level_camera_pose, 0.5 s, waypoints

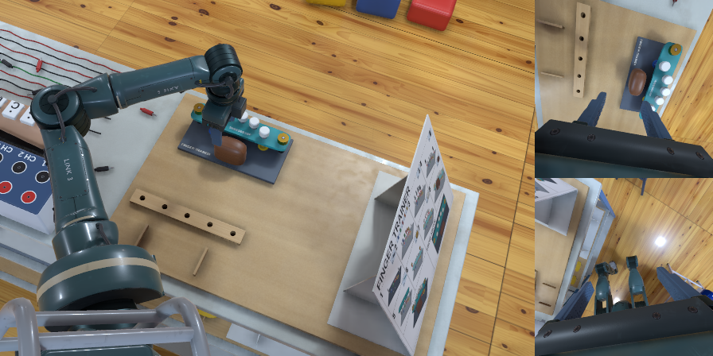R 173 890 64, 0 100 0, 31 0 -95, 110. L -29 1012 704, 0 100 2, 36 -2 93, 60. Base. Camera 1217, 6 87 50, 100 -7 0
R543722266500600500531500405110 L493753426500600502536498593060 B500500500

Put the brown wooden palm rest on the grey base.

L491754422500600501536499593060
